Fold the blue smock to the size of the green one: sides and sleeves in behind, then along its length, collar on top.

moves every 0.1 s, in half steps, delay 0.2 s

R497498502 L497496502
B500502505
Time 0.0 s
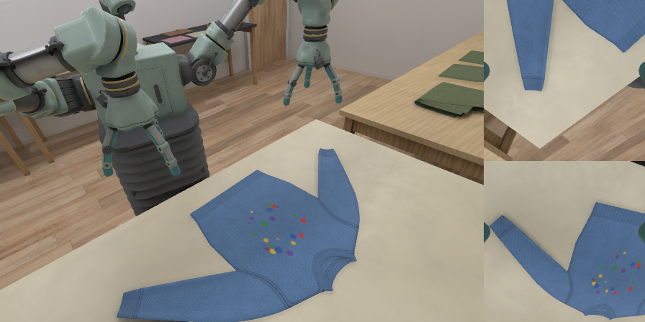C537 R443581365500600500590500543142t500418647i571541647m429541647e375537355 L544582435500600500410500456142t500582647i571459647m429459647e520506499

B500506519
L498498501 B500512538
B499517554
B499521564
B499522566
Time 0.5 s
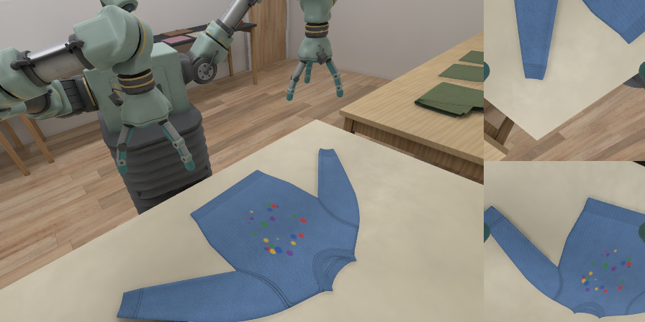C537 R453581369500600501587500549142t500418647i571541647m429541647e383537355 L548581445500600500413500450142t500582647i571459647m429459647e520506506

B499520561
B499516549
B499510533
B500504515
hold
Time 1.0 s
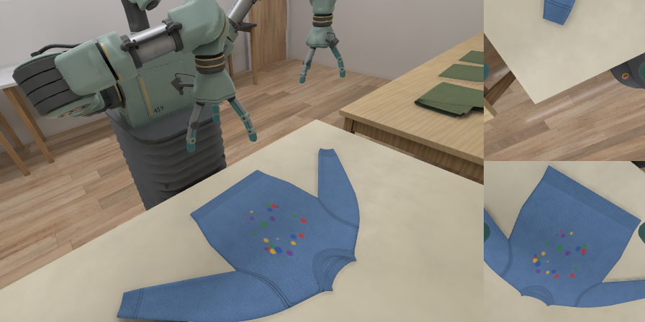C537 R482581388499600500575501566142t500418647i571541647m429541647e417537358 L560582482499600500425499433142t500582647i571459647m429459647e519506535

hold
hold
hold
hold
hold
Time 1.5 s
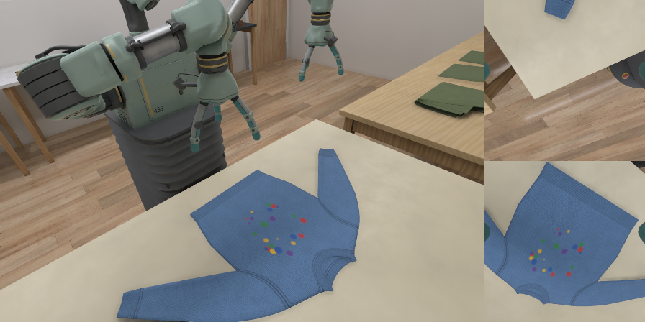C537 R483581388500600500574500567142t500418647i571541647m429541647e421537359 L560582483500600500426500432142t500582647i571459647m429459647e518505538

hold
R495498496
hold
hold
hold
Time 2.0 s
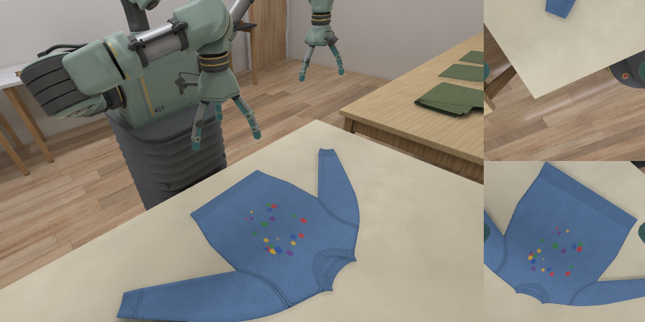C537 R483581388500600500574500567142t500418647i571541647m429541647e421537359 L560582484500600500426500432142t500582647i571459647m429459647e518506538

hold
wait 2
L497498502
L499498508500498500500
L499500516497496500500
L501502526497492500500
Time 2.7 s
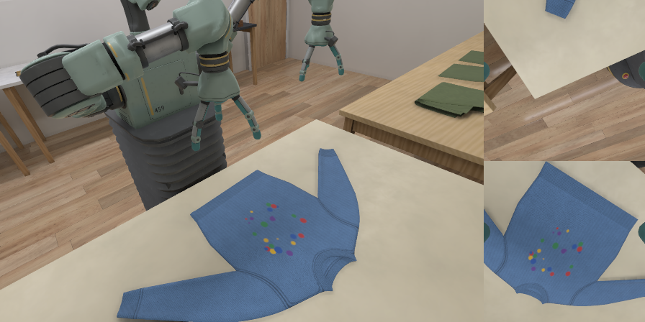C537 R483581388500600500574500567142t500418647i571541647m429541647e421537359 L560582484500600500426500432142t500582647i571459647m429459647e518506538

L503504535494490499500
L503508542494486499500e499524543
L503512549493484500500e501534553
L501518553491480501500e502542560
L498524556489478505500e501550566
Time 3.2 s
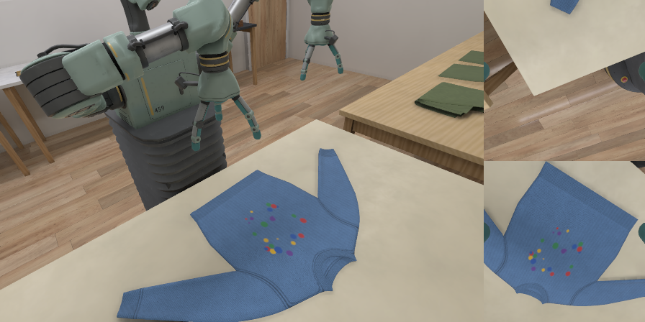C537 R483581388500600500574500567142t500418647i571541647m429541647e421537359 L561583489500600497431498428142t500582647i571459647m429459647e517508544

L494534553486474508500e501558570
L489542547482472513500e503568572
L483552534477466516500e508582573
L474558516473460524500e513596569
L465564493468454535500e521612564
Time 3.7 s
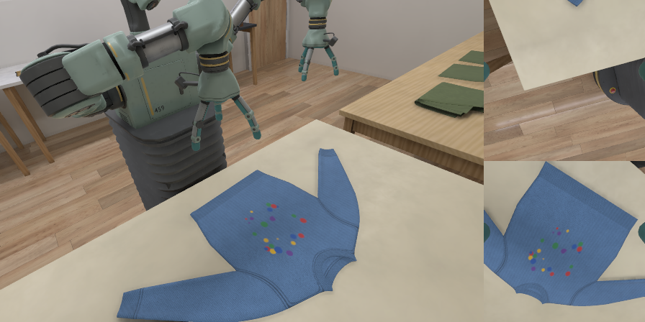C537 R483581388500600500574500567142t500418647i571541647m429541647e421537359 L561589499496599488443488419142t500582647i571459647m429459647e517517557

L453564465465448547500e529626553
L441558434461442562500e538638539
L430546405460438578500e546648523
L422528381462440591500e554650503
L418506365469446601500e562648480
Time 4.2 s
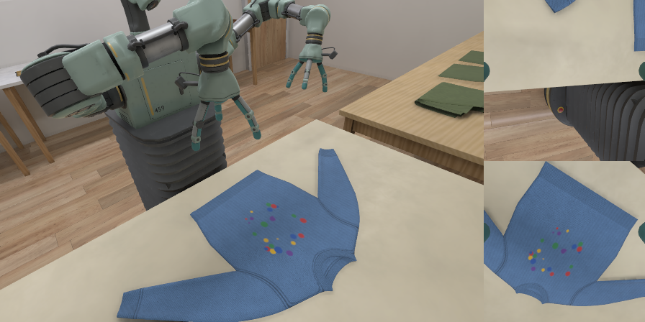C537 R483581388500600500574500567142t500418647i571541647m429541647e421537359 L553601494478590462480458412142t500582647i571459647m429459647e520538570

L413486355478454610500e570640457
L414470353490466613500e573636433
L415460354502480609500e579624411
L418460362513494597500e578606390
L425468374524506574500e575580377
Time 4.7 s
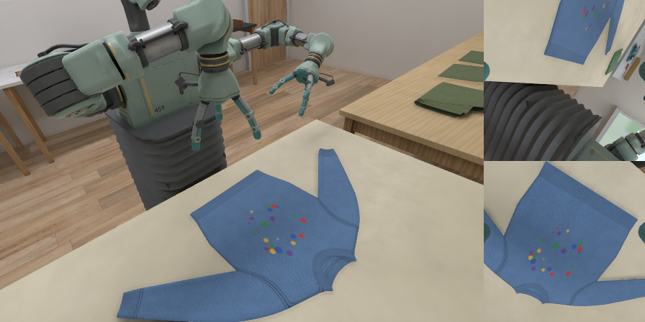C537 R483581388500600500574500567142t500418647i571541647m429541647e421537359 L536601468444554437542453423142t500582647i571459647m429459647e531565567

L433484386531516549500e571554365
L445500399535522522500e564530360
L457516410538524498500e557504360
L472526419538524478500e548484367
L487530428538522463500e540468368
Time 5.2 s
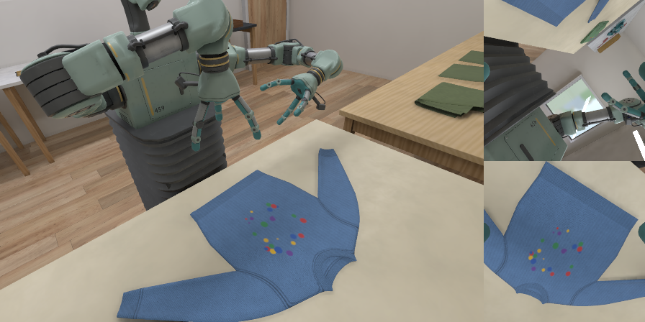C537 R483581388500600500574500567142t500418647i571541647m429541647e421537359 L523597445422536448551487415142t500582647i571459647m429459647e544581545

L502528434538520453500e533454371
L513524439539516448500e526438378
L524514444538512443500e516430382
L530504449534506441500e508418388
L538492453533502439500e500414404
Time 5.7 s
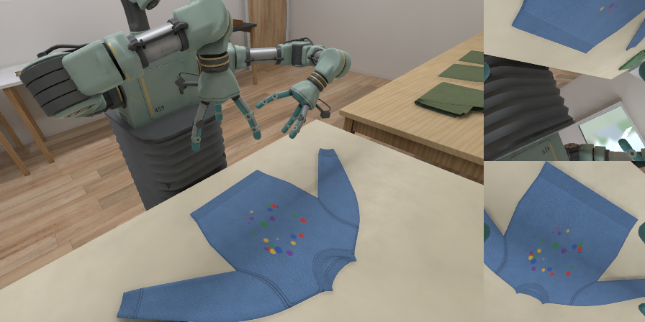C537 R483581388500600500574500567142t500418647i571541647m429541647e421537359 L522604432430565472536499407142t500582647i571459647m429459647e552575520

L541484458530498442500e493412409
L545476463528496443500
L547468469525494445500
L547462473521492448500
L544458478517490451500
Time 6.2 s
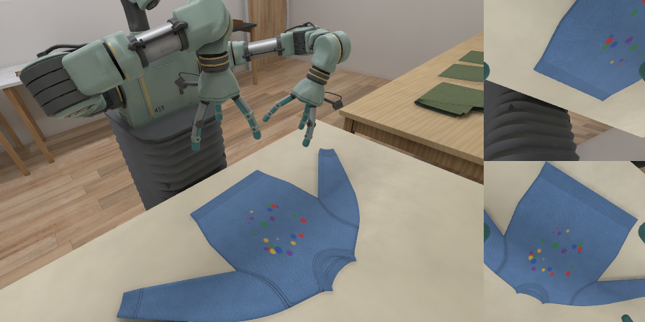C537 R483581388500600500574500567142t500418647i571541647m429541647e421536359 L531603424460591489536505407142t500582647i571459647m429459647e552559502

L539458482513490456500
L534460485512490462500
L529464489509492469500
L523468491506494474500
L515474494503494480500
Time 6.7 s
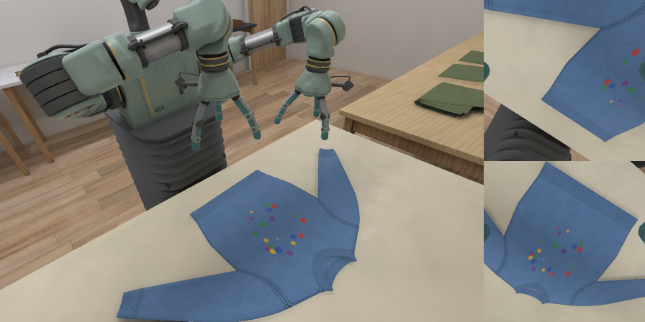C537 R483581388500600500574500567142t500418647i571541647m429541647e421536359 L540596420489599498543503410142t500582647i571459647m429459647e548546492

L508482497
L502488499503498493500
hold
hold
L497498500500500500500
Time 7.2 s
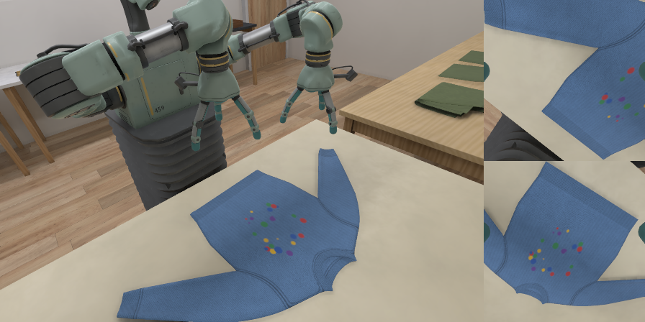C537 R483581388500600500574500567142t500418647i571541647m429541647e421536359 L543593419500600500546500411142t500582647i571459647m429459647e546540490

hold
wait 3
L495496504
L494494502
hold
hold
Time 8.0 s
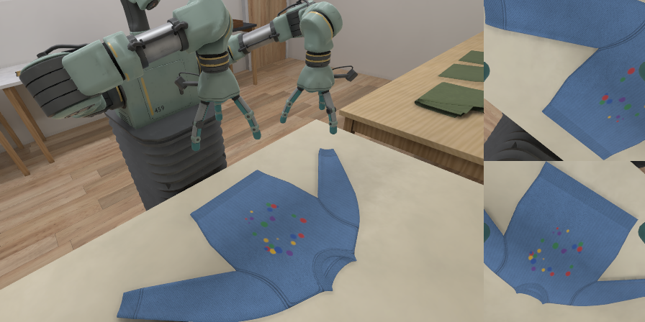C537 R483581388500600500574500567142t500418647i571541647m429541647e421536359 L543593419500600500546500411142t500582647i571459647m429459647e546540489

hold
R498498497500498500500t500502500i499499500m501499500 L496500498t500498500i498501500m502501500
R498498494500494500500t500510500i492495500m508495500 L497502492t500490500i491505500m509505500
R499498486500488500500t500512500i490494500m510494500 L498506484500498500500t500488500i490506500m510506500
R500500476500480500500t500511500i491495500m509495500 L497512475500496500500t500489500i490506500m510506500
R503502463500472500500t500507499i491495499m509495499 L499518464500494500500t500492500i491505500m509505500
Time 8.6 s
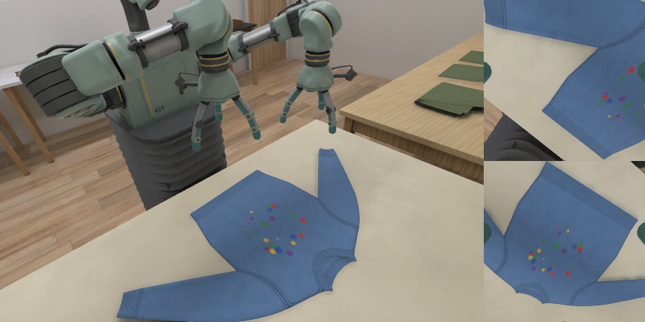C537 R483581388500600500573500568142t500421647i568539647m432539647e421536359 L543593419500600500546500411141t500579647i568461647m432461647e546540489

R506506457500464500500t500506500i491495500m509495500 L497524455500492500500t500494500i490506500m510506500
R508510453499460498500t500505500i491495500m509495500 L498528450499492498500t500495500i490506500m510506500
R508514450499456498500t500506500i490494500m510494500 L497530448499492498500t500495500i490505500m510505500
R509516451499456498500t500507500i490494500m510494500 L497532448499492498500t500494500i490506500m510506500
R509520451500456500500t500508500i490494500m510494500 L497532451500492500500t500492500i490506500m510506500
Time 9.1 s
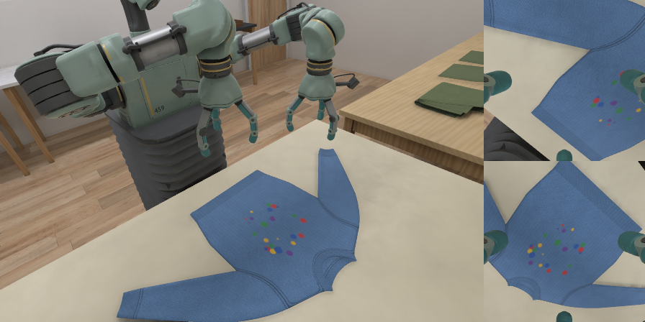C537 R484582381499600500560500580109t500435647i553531647m447531647e419536358 L543596412500600500550500413107t500564647i552470647m448470647e545542482

R511524453500456500500t500508500i490494500m510494500 L498534452500490500500t500491500i490506500m510506500
R512528452500456500500t500508500i490494500m510494500 L499536454500490500500t500491500i490506500m510506500
R513532453500456500500t500508500i490494500m510494500 L498538457500490500500t500491500i490506500m510506500
R515534455499456498500t500508500i489494500m511494500 L498538457499492498500t500492500i489506500m511506500
R514538458499456498500t500511500i495498500m505498500 L498538460499492498500t500489500i495503500m505503500
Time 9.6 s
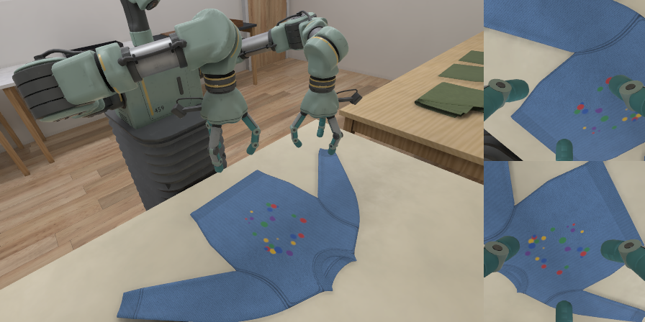C537 R487586372500600500534500594080t500447647i539522647m461522647e418538357 L543603402500600500555501416078t500553647i538478647m462478647e543547473

R514540458499456498500t500512500i495497500m505497500 L498538460499492498500t500488500i495503500m505503500
R514542458500456500500t500512500i497498500m503498500 L498540462500492500500t500488500
R515544460500456500500t500502500i495497499m505497499 L499540464500492500500t500497499i494503498m506503498
R515548460500456500500t500508498i486492496m514492496 L500542466500492500500t500492497i487507495m513507495
R516550461499456498500t500502499i498499499m502499499 L499542468500492500500t500497499i498501499m502501499
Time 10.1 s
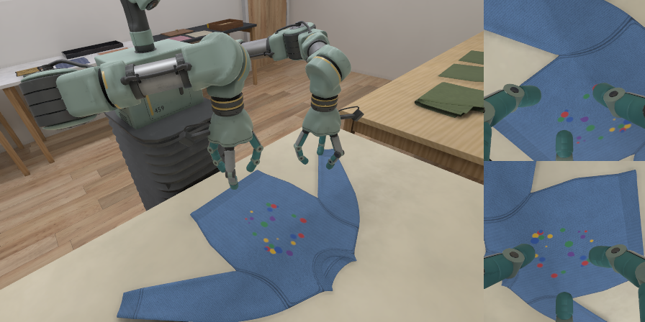C537 R490594363500600500505500600054t500462647i529517647m471517647e420541356 L543611394500600500559500419052t500537647i528484647m472484647e540552465

R516552461499456498500t500509498i492496497m508496497 L499542468499492498500t500492499i495503499m505503499
R516554461499456498500t500501501i506504502m494504502 L499544471499492498500t500500502i507496503m493496503
R516556461499456498500 L499544471499492498500t500501501
R516558461500456500500 L500546473
R518560463500456500500 L499546474500496500500
